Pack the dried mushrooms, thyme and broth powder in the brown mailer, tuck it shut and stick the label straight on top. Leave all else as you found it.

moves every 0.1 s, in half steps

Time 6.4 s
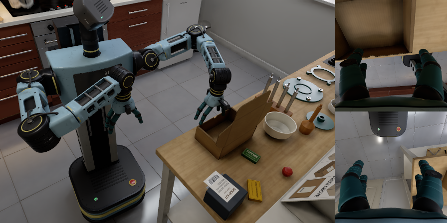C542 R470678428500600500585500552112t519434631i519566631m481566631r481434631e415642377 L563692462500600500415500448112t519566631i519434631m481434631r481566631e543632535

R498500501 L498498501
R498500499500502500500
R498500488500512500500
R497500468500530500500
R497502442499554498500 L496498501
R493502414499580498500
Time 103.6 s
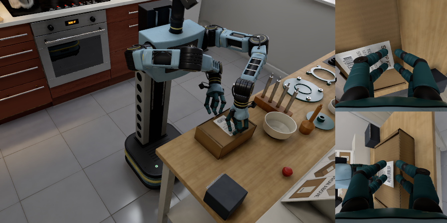C542 R571696474502556417459576551017t519483631i519517631m481517631r481483631e530625467 L593700449508599486544484412012t518514631i519486631m481486631r481514631e618634526

R437484437533462479500
R440486426537460478500 L500510500500500500500i500492503
R459490420534464481500
R480496414528468483500
R495502414524472484500
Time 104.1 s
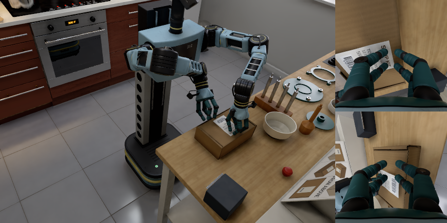C542 R562694459531571436455570556016t519484631i519517631m481516631r481484631e502617445 L593700449507599486544484412012t518514631i519486632m481486632r481514631e618634526

R501510420521474485500
R502520443514482492500
R501530468 L500510500m500496501
R502532487
R501526498 Li500493502
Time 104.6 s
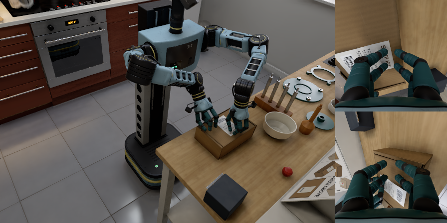C542 R563698449542574448453567557016t519484631i519517631m481516631r481484631e485621437 L593700449507599486544484412013t518514631i519485632m481485632r481514631e618634526

R500516500
hold
R499506498
Ri500505502
Ri500506502
Rm500502500 L498508501m500497501
Ri500508503 Li500494502
Ri500509503
Rm500502501 L500508500498498501500
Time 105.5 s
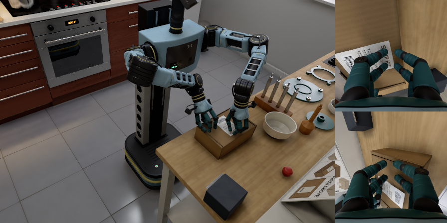C542 R562700449542574448452567557012t519484631i519512629m481515630r481484631e486622437 L593700449508599486544484412012t518514631i519486631m481486631r481514631e618634526

Ri500510504m500502501 L502506499498494501500
Ri500511504 L505506496496488499500
Ri500512504m500503501 L507504496493482496500i500494501
L510504493490478495500m500499500
Ri500513504 L512506492488474493500
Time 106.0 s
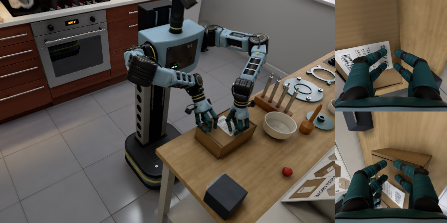C542 R562700449542574448453567557012t519484631i519513630m481516631r481484631e486622437 L594700448510598483551481416015t518514631i519483632m481483632r481514631e618634526

Ri500514504 L510506493490478495500i500497501m500501500
Li500499501m500502500
Ri500515504 L505508496497494497500i500500501
Li500501501m500502499
Ri500516504 Li500502501
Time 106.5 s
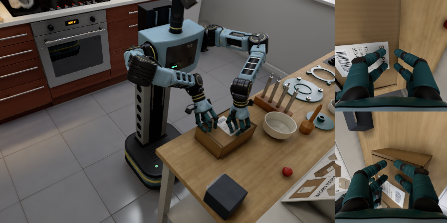C542 R563699449542574448453567557013t519484631i519513630m481516631r481484631e486622437 L595700447514597481559476423016t518514631i519482631m481485632r481514631e617633526

Ri500517504 Li500503500
Rm500502501 L502506499i500502501
Ri500518504 L496504507i500502501
L490502516498498501500
Ri500519504 L484502522
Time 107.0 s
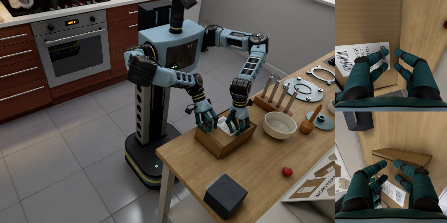C542 R563699449542574448452567557013t519484631i519513630m481516631r481484631e486622437 L594700448515597481559476423010t518514631i519488631m481486631r481514631e618633527

L480504525
Ri500520504 L478504525i500497501
L478506525i500496501
Ri500521504 L478506525500498500500i500495501m500499501
L479506527i500494501
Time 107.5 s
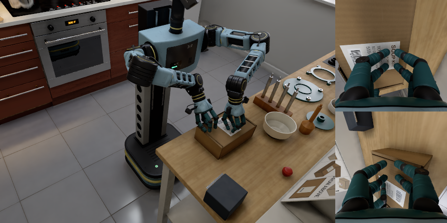C542 R563699449542574448452567557014t519484631i519514630m481517631r481484631e486622437 L590701453515597480559475423008t518514631i519490630m481488630r481514631e619632529

L479506527i500493501
Ri500522504m500501500 L479506527500498500500i500492502m500496502
L480506525
Ri500523504 L480508525498498501500i500492503m500494502
L478508525i500491503
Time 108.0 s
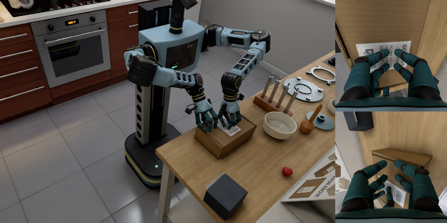C542 R563699449542574448452567557014t519484631i519514630m481517631r481484631e486622437 L586701458516597479560474425009t518514631i519489630m481489630r481514631e620631530

Ri500524504 L479508527m500493502
L477508528500498500500i500489503
L479508527i500489504m500492503
Ri500525504 L477508528i500488504m500491503
Rm500499500 L478510525i500487504
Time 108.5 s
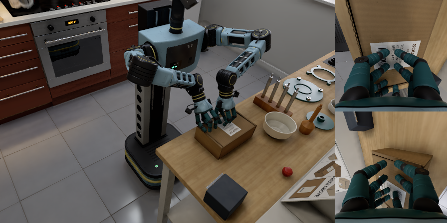C542 R563699449542574448452567557014t519484631i519514631m481517631r481484631e486622437 L582701463516596479561473425009t518514631i519489630m481489630r481514631e621630532

Ri500526504 L485508519m500490503
Li500486504
Lm500489503
Ri500527504 Li500485504
Lm500488503
Li500484504
Ri500528504
Li500484505m500488504
L495508506
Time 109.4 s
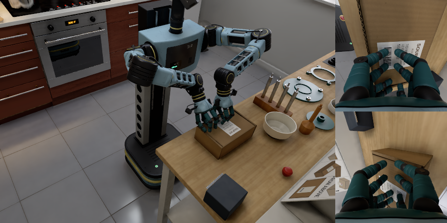C542 R563699449542574447452567557014t519484631i519515631m481516631r481484631e486622437 L581701465516596479561474425011t518514631i519487630m481487631r481514631e621629532

Ri500529504 L492510509i500484505
L489510514i500484504
L488510516m500489503
R499504498t500493500i500537501m500507500r500493500 L491500513t500509500i500473502m500478502r500509500
R499492498i500539500e494492502 L495482510i500471501m500477501
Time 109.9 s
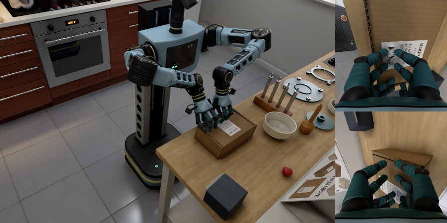C542 R563699448542574447452567557016t519483631i519515631m481517631r481483631e486622437 L579701467516596479561474425016t518516631i519484631m481484632r481516631e621629532

R498482499i500540500e489486503 L508464514i500472501m500477501
R494476502i500538499e484484503 L527450527i500481499m500488499
R490470501i500534499e478484503 L546440542499500498500i500494499m500506499
R486462496501502498500i500527499e465484502 L558442554i500512499m500512499
R482454489503502497500i500518499e453484504 L567444557i500517499m500512499
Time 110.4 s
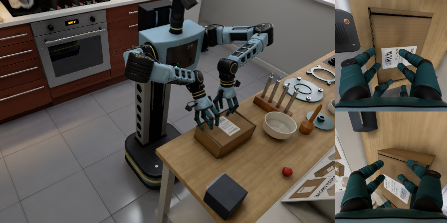C542 R562694448542574448453567557051t519477631i519544632m481523631r481477631e482618438 L585691473516596479561473425046t518523631i519461632m481470632r481523631e626625541

R478448484i500507499 L570446560502498499500i500516499
R475446480i500481501 L573446562
R473446481i500473501 L573446564504498499500
R478456484i500475500 L562456552
R486472489 L538472535
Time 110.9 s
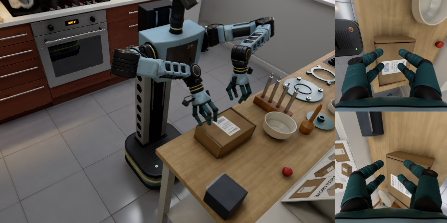C542 R557683444543574449454567558037t519477631i519531632m481523631r481477631e470616439 L599681485516596479561474426031t518523631i519476631m481476631r481523631e632624560

R493488496 L517488516
Ri500497499
hold
R498500501502500499500
hold
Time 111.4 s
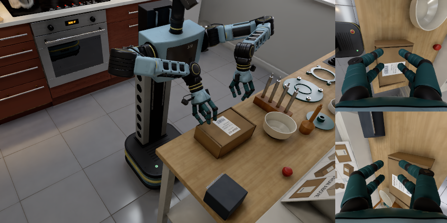C542 R557682443543574449454567558030t519477631i519523631m481523631r481477631e468616439 L602679487517597480561474425031t518523631i519476631m481476631r481523631e632625563

hold
hold
hold
R499500502 L501500502
hold
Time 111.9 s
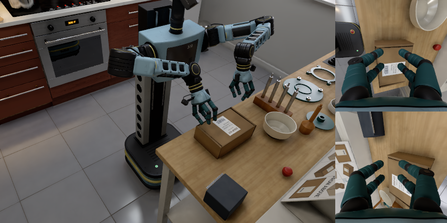C542 R557682443543575449454566559030t519477631i519523631m481523631r481477631e468616439 L602679487517597480561474425031t518523631i519476631m481476631r481523631e632625563

hold
R499498502
hold
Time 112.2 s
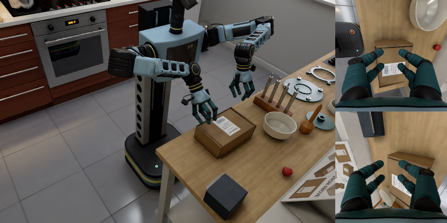C542 R557682443543575449454566559030t519477631i519523631m481523631r481477631e468616439 L602679487517597480561474425031t518523631i519476631m481476631r481523631e632625563

hold
hold
hold
hold
hold
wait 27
done
